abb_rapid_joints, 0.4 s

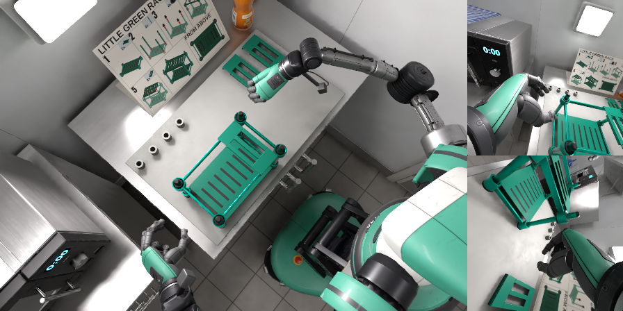R joints 82 42 -58 88 89 -66 -59, 619 -116 148, 48 -1 -88, 2 100 0, 9, tips 15 30 125, 15 63 126, 7 44 75, -10 40 66, -21 39 60. L joints 53 101 -27 111 109 -46 56, 510 350 290, 30 -68 -67, -91 -41 0, 42, tips 15 -18 124, 24 -75 125, 7 -76 125, -10 -40 66, -21 -39 60. Torso joints 227. Base. Camera 382 273 1069, 17 -20 -97, -76 -65 0
T_ROB_R: MoveAbsJ [81.6,41.8,-57.7,88.0,88.7,-66.2,-58.8], vmax, fine, tool0;
T_ROB_R: g_MoveTo 8.9;
T_ROB_R: Set_thumb [14.7,29.8,124.5];
T_ROB_R: Set_index [15.1,63.4,125.5];
T_ROB_R: Set_middle [6.7,43.9,74.6];
T_ROB_R: Set_ring [-9.7,40.3,65.8];
T_ROB_R: Set_little [-21.5,39.0,59.8];
T_ROB_L: MoveAbsJ [53.2,101.1,-27.0,111.1,109.4,-46.5,55.8], vmax, fine, tool0;
T_ROB_L: g_MoveTo 42.0;
T_ROB_L: Set_thumb [15.3,-18.5,124.0];
T_ROB_L: Set_index [24.2,-75.2,125.2];
T_ROB_L: Set_middle [6.7,-75.6,125.4];
T_ROB_L: Set_ring [-9.9,-40.0,66.1];
T_ROB_L: Set_little [-21.5,-38.7,59.8];
Set_torso [226.5];
Set_base [0.0,0.0,0.0];

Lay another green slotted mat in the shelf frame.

T_ROB_R: MoveAbsJ [78.8,36.0,-56.3,66.3,91.9,-64.5,-78.8], vmax, fine, tool0;
T_ROB_R: g_MoveTo 8.7;
T_ROB_R: Set_thumb [14.8,29.6,124.6];
T_ROB_R: Set_index [14.9,63.6,125.5];
T_ROB_R: Set_middle [6.6,43.9,74.7];
T_ROB_R: Set_ring [-9.7,40.3,65.9];
T_ROB_R: Set_little [-20.9,39.5,59.4];
T_ROB_L: MoveAbsJ [53.2,101.1,-26.9,111.2,109.3,-46.5,55.9], vmax, fine, tool0;
T_ROB_L: g_MoveTo 42.2;
T_ROB_L: Set_thumb [15.4,-18.2,124.0];
T_ROB_L: Set_index [24.2,-75.3,125.1];
T_ROB_L: Set_middle [6.7,-75.7,125.3];
T_ROB_L: Set_ring [-9.9,-39.9,65.7];
T_ROB_L: Set_little [-21.3,-38.6,59.8];
Set_base [-0.1,-0.1,0.0];
